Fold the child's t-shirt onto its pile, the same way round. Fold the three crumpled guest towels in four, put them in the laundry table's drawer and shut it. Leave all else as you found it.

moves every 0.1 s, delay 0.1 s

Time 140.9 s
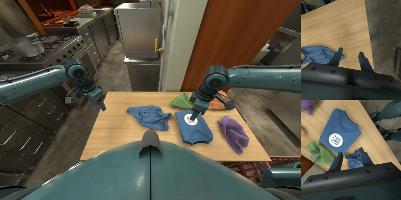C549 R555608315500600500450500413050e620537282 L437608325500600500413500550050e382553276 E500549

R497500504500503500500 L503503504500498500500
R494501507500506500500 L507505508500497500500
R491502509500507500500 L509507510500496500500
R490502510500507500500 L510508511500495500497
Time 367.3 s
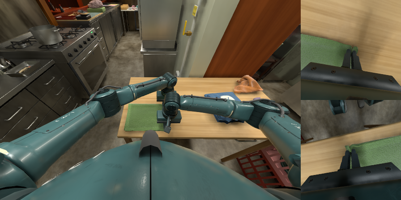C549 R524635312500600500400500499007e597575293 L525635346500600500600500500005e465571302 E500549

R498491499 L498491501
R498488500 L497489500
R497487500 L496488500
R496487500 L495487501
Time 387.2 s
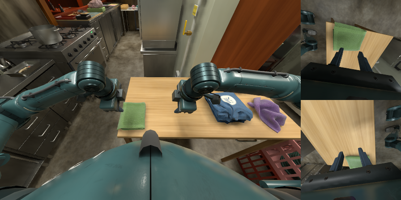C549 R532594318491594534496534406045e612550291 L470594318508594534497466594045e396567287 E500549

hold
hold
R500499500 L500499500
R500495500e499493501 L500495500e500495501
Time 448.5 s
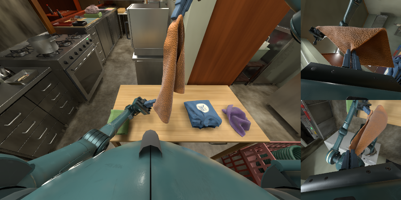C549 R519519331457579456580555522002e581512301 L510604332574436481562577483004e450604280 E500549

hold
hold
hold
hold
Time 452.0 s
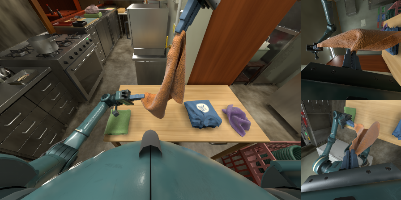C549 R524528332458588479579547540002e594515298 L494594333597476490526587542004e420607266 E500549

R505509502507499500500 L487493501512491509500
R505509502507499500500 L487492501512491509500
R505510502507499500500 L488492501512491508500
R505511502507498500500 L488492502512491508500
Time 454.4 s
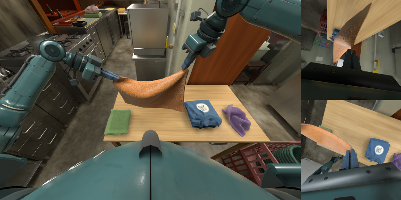C549 R538562343479594526583503555002e611527289 L464574342570567524473494596003e390575275 E500549

R505513505503500497500 L493495506508501510500
R505512505503500497500 L493495505507501509500
R504511505503500497500e501499499 L493495504506501508500
R504510505503500497500 L494495504506501508500
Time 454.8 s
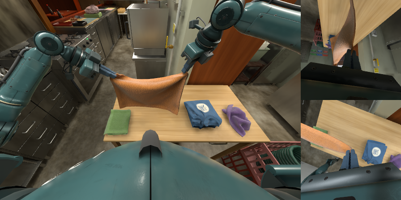C549 R540567345483594531583497556002e612528289 L461572345560574531476480595003e389572277 E500549

R504510504503501497500 L495496504506501507500
R504509503503501498500 L496497504505501506500
R502505502 L497498502503501504500
hold
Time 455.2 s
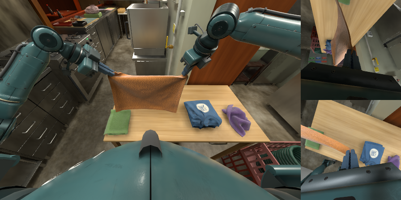C549 R542571347486593534583492555002e613529289 L459571346554577535479472594003e389570278 E500549

R500500500500500499500
hold
hold
B506503500
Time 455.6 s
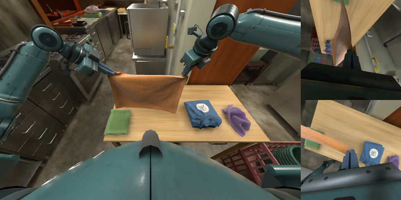C549 R542571347486593534583492555002e612529289 L459571346554577535479472594003e389570278 E500549

B519510501
B533518501
B541522501
B542523501
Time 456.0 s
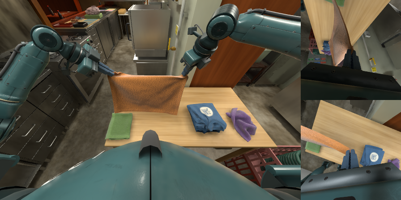C549 R542571347486593534583492555002e613529289 L459571346554577535479472594003e389570278 E500549

B535519501
B522512501
hold
hold
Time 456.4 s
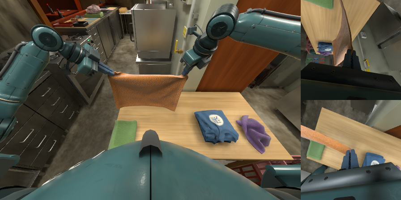C549 R542571347487593534583492555002e613529288 L459571346554577535479472594003e390570277 E500549

B500500500
hold
R499502503 L498503503
R500503501 L499503501
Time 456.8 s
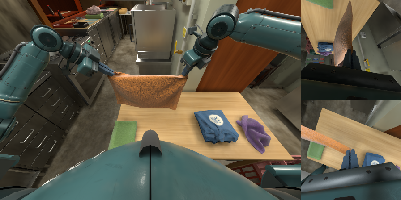C549 R542571347487593534583492555002e613529288 L459571346554577535479472594003e389570278 E500549

R502504499 L500503499
R503506500 L498505501
R502507502 L497507503
R502506501 L497507502
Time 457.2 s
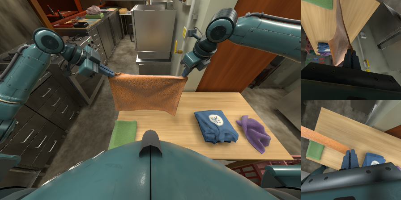C549 R542574347486593534583492555002e613530289 L458574347554577535479472594003e389571277 E500549

R503506500 L498506501
R503506500 L498505501
R503505501 L498505502500501501500
R502505501500501499500 L498504502
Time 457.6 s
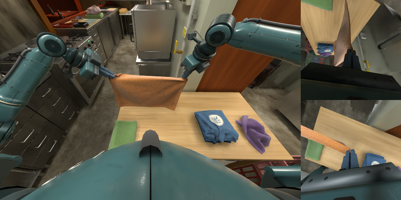C549 R543576348486593534583492555002e613531288 L458576347554577535480472594003e389572277 E500549

R502503501
L499501500
hold
hold
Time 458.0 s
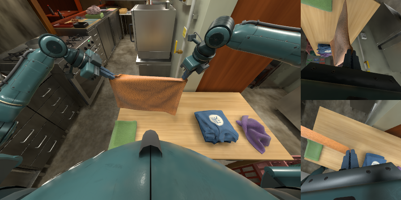C549 R543577348487593534584492554002e613532289 L458577348554577534480472594003e389572277 E500549

hold
hold
hold
hold
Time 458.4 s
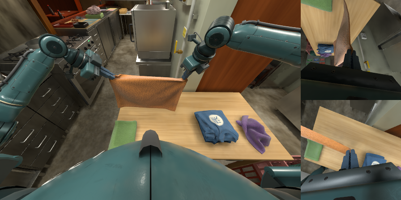C549 R543577348487593534584492554002e613532289 L458577348554577534480472594003e389572277 E500549

hold
hold
hold
hold
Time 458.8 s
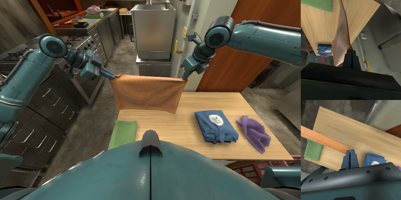C549 R543577348487593534584492554002e613532289 L458577348554577534480472594003e389572277 E500549

hold
hold
hold
hold
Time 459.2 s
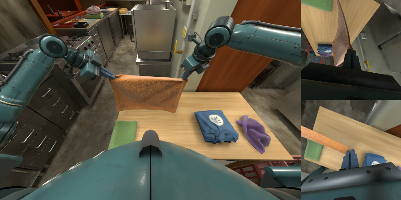C549 R543577348487593534584492554002e613532289 L458577348554577534480472594003e389572277 E500549

hold
hold
hold
hold
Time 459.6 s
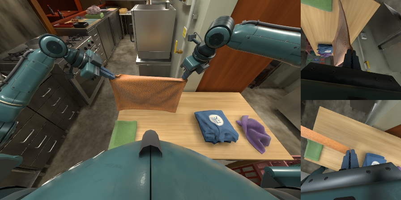C549 R543577348487593534584492554002e613532289 L458577348554577534480472594003e389572277 E500549

hold
hold
hold
hold
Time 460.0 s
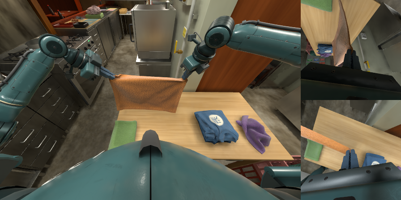C549 R543577348487593534584492554002e613532289 L458577348554577534480472594003e389572277 E500549

hold
hold
R503505497 L503503496
R506509494 L507507492
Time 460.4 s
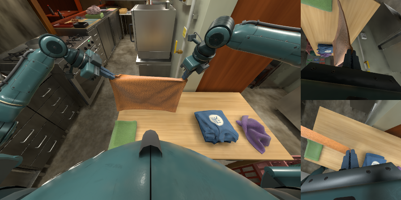C549 R544578348487593534584492554002e614532288 L458577347554577534480472594003e389572276 E500549

R507511494 L508510492
R507512495 L507511494
R506514496 L506512496
R505514497 L505513497
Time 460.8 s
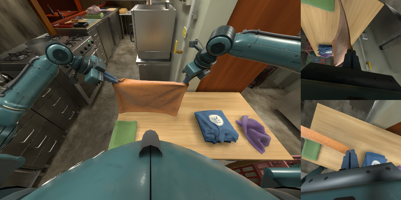C549 R546583345487593534584492554002e617535286 L461582344554577534480472594003e389575275 E500549

R504514498501500500500 L504514498
R502515500502500499500 L502515500501499500500
R501516504502500499500 L501515504502498500500
R500516508503500500500 L500516508503498500500
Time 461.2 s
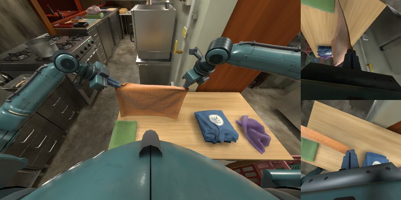C549 R547590346487592536584491554002e617538285 L463589345553576536479470593003e389577273 E500549

R500517512504500500500 L499517512503498500500
R501517515504500499500 L499517514503498500500
R501517516504501499500 L500517515503498501500
R500517516504501500500e496506505 L500517516503498501500
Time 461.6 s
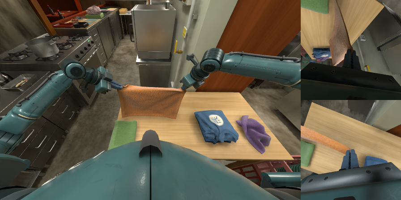C549 R547597352488590541584488553002e616541287 L463597351552575541476466591003e391581272 E500549

R500516515504500500500e495504506 L499516516504498501500
R500516515504500500500 L499516515504498502500
R500516516504501500500 L500516516504497502500
R501516517505501499500 L500516517504497502500
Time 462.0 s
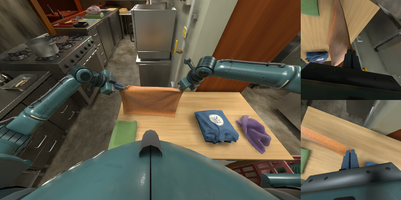C549 R547604359487588546584485551002e614544289 L463604358549574547474461588003e394584273 E500549

R501516518505501499500 L499516518504497502500
R500516518504501500500 L500515518503498502500
R500515518505501500500 L500515518503498503500
R500515518505500499500 L500515518504497503500
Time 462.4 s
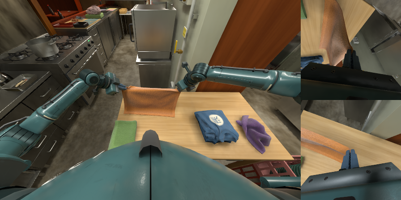C549 R547612367488584552585482549002e610548292 L463611366545573552473456586003e398586276 E500549

R501515518504500499500 L499515518504497502500
R501515518504501500500 L499515518504498502500
R500515518505501500500 L500514518504498502500
R500514518505501500500 L500514518504497502500
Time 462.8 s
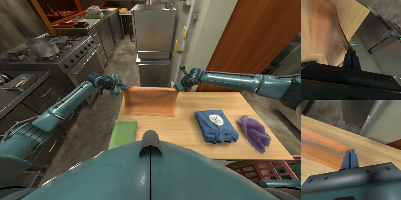C549 R547618375488581558585478548002e606553294 L463618374541571557471450582003e403589278 E500549

R501514517504501500500 L500514517504498502500
R500514517504501500500 L499514517504498502500
R500514516504500499500 L499514517504498502500
R500513516504500499500 L500513516503498502500
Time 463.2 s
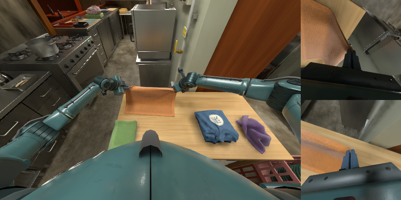C549 R547625383489577562586476546002e602557297 L463624382537569562470445578003e408590281 E500549

R501513516503501500500 L500512515503498502500
R501512515503501500500 L500512515503498502500
R500512514504501499500 L499512515503498502500
R500511514504501499500 L499511514503499502500
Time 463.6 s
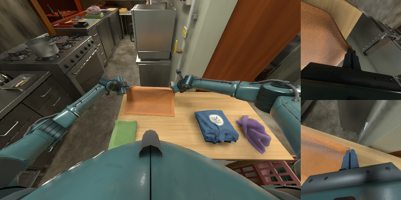C549 R547630389490574566586474543002e597562299 L463630388534567566470441575003e413591284 E500549

R500510513503500500500 L499510513503499502500
R501510512503500500500 L499510512503498501500
R501509511 L500509511503498501500
R500508511502501499500 L500508510503499502500
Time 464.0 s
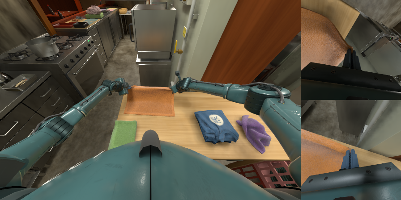C549 R547635395489572569586472543002e592565300 L462634394531565569470438572003e418592286 E500549

R500507510503501499500 L500507510
R500506508 L499506509501499501500
R501504505 L500504505
R501501501501500500500
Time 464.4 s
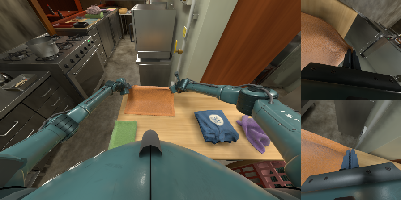C549 R547638398490570571586471541002e588567301 L462637397530564570470436571003e422591288 E500549

R501500500
hold
R500500500
hold
hold
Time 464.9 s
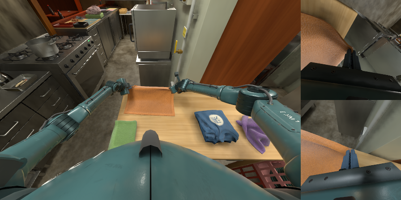C549 R547638398490570571586471541002e588568301 L462637397530564570470436571003e422591288 E500549

hold
hold
R500499496499501500500 L499499496
R499498491498500500500 L498499492499500500500
R499497488498500499500 L498499489
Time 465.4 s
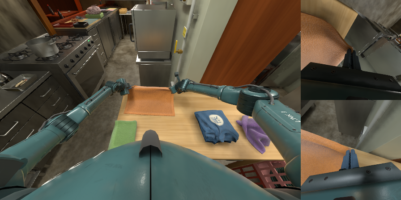C549 R547637396489571570586472542002e590567300 L462637396530565570470437571003e420592287 E500549

R500498487498500499500 L498499488498501500500
R499499486497500500500 L498499487498501500500
R499499485497500500500 L498500486497501500500
R499499483497500499500 L498501486497501500500
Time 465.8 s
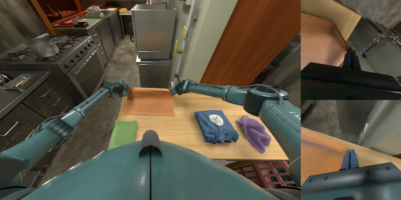C549 R546636390489573567586473543002e594566299 L462637390531567567471439574003e416593284 E500549

R499500483497500499500 L498500485497502500500
R499500482497500500500 L498501484
R499501481497500500500 L498502484498501500500
R499503481497500500500 L499505484497501500500
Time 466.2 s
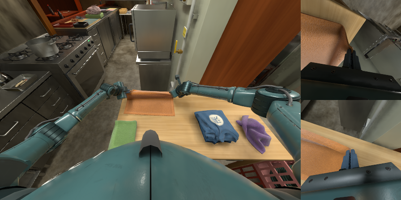C549 R546636382489576564586475544002e599565297 L461637383533569564472442577003e411594280 E500549

R499505481497500499500 L498507484497501501500
R499507481497500499500 L499509484498501501500
R500510481497500500500 L499511483498501500500
R500512481 L499511484497501500500
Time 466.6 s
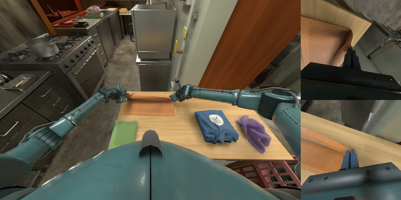C549 R545640373489579560586477546002e602565294 L461641376533572561474445579003e408595275 E500549

R499512481498500500500 L498512484497501500500
R499511481497499500500 L499511485497502500500
R499511482497499500500 L499511485
R500511483497500499500 L499510485498501500500
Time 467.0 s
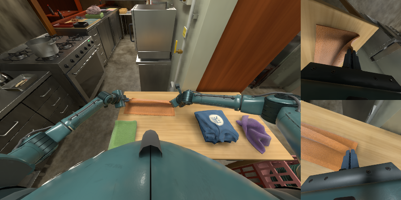C549 R545645365488581557586479547002e604567292 L460646369534574558475448582003e406596271 E500549

R500510484497500499500 L499511485497501500500
R499510484497500500500 L499510487497501500500
R499511485497500500500 L499510488498501500500
R500510486 L499510488498501500500
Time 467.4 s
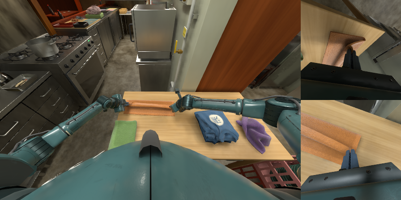C549 R544649358489584554586481548002e605569290 L460650363535576555476451584003e404597268 E500549

R500510488498499500500 L499509489498501501500
R500510488497499500500 L499509490498501501500
R500509489 L499508491498501500500
R499508491498500500500 L499507492498501500500
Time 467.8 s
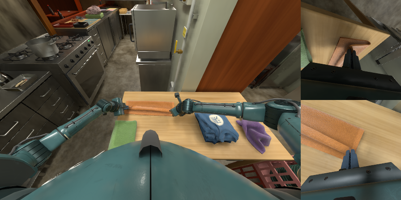C549 R544654353488585551585482549002e606571289 L459654358536577552478453585003e403598266 E500549

R499507493 L500506494
R500504495 L500504496
hold
hold
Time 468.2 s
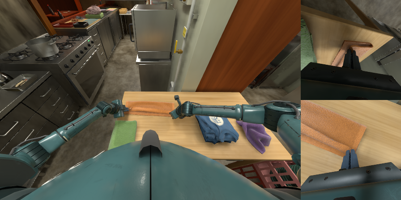C549 R544655351488586550585483550002e606572288 L460656356536578551478454586003e402598265 E500549

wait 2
R500496502502500500500 L500496502502499500500
R500492505506501500500 L500492504505498500500
R501490506508501500500 L500489505507497500500
R501488507509501500500 L500487506508496500500
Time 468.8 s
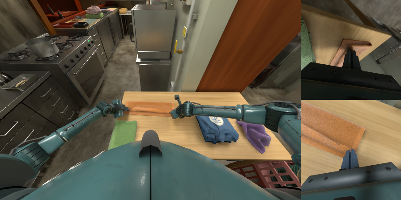C549 R544653352488583555586480548002e607572287 L460654358535575556476449583003e402599263 E500549

R500487508511501500500 L500487506509495500500
R499488508512501500500 L500486507510495500500
R500489508512502500500 L500488507511495500500
R501489508512502500500 L500489508512495500500
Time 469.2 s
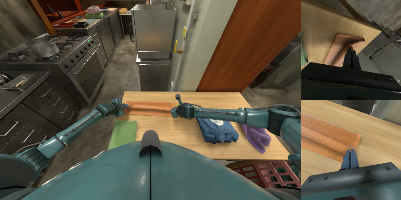C549 R544648356489573568586473543002e608575285 L460648360531566568471438573003e404602259 E500549

R501490508513502499500 L501490508512494500500
R501491508513502499500 L501490508512494500500
R500492508513502500500 L500491508512494500500
R500492508513502500500 L500491508512494500500
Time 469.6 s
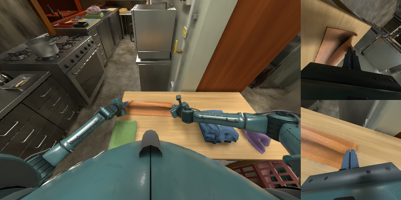C549 R544644359491559581587465534002e608579282 L460643364525553581466427559003e411608253 E500549

R500493507513502500500 L500493507512495500500
R500494506512502500500 L500494506511495500500
R500495506511502500500 L500495506510495500500
R500496506510502500500 L499496505509495500500
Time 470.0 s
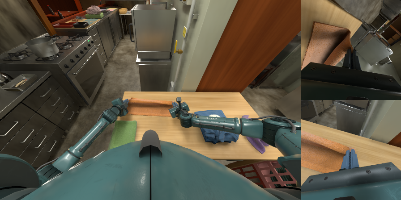C549 R544641362494543590588460525002e606584280 L460640367518539590462418543003e421614248 E500549

R501497505508501500500 L500497504508496500500
R501498504507501499500 L500499504507497500500
hold
hold
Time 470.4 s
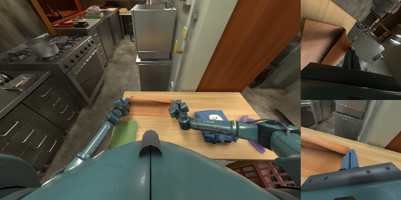C549 R544640364495532595588457519002e604586279 L460640369514529595460414532003e429617245 E500549

hold
hold
R500500500501501500500
hold
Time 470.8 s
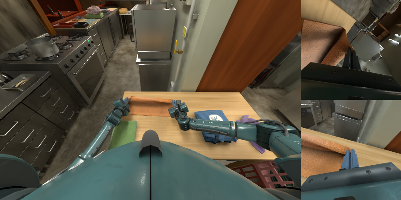C549 R544640364495532595588457519002e604586279 L460640369513529595460414532003e429617245 E500549

hold
R500500500500500500500
hold
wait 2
R501499500500499497500 L500499500501503501500
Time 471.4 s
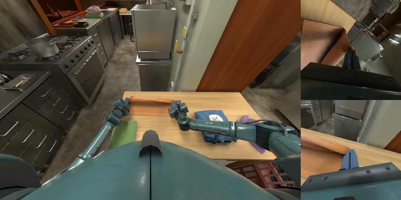C549 R544640364495531595589457518002e604586279 L460640369513529595460414532003e429617245 E500549

R501499500500498494500 L500500500501506501500
R500500500499497492500 L500500499501508501500
R500501499499497490500 L500500499501509502500
R501501499500496489500 L500500500501511502500
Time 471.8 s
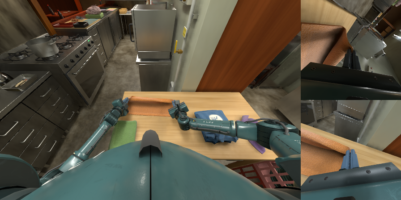C549 R544640364495533594582448523002e605585280 L460640368523528593466413535003e420614248 E500549

R500501500500495488500 L500501500501512502500
R501501499499495487500 L500501499501513502500
R501501498499495487500e500491506 L500501498501513502500
R501501498499495487500 L500501498501514503500
